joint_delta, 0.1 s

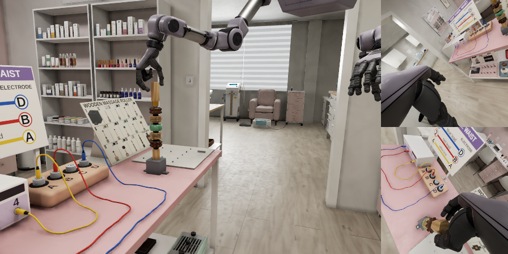R joints 35 2 65 -7 -87 34, 594 -307 1106, -31 22 -93, 75 -54 -38, 42, tips 15 19 124, 23 75 126, 5 75 126, -11 40 66, -27 37 59. L joints -42 14 132 0 -42 0, 292 316 1098, 20 14 -97, -97 19 -17, 96, tips 15 12 123, 26 -105 124, 5 -106 125, -16 -106 122, -40 -102 103. Torso joints 741. Base. Camera 1165 587 1141, -63 -75 -18, -77 64 1

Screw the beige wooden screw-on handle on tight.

R504513506579516219501t500500500i500500500m500500500r500500500l500501500 L500500500500500500500 B500500500
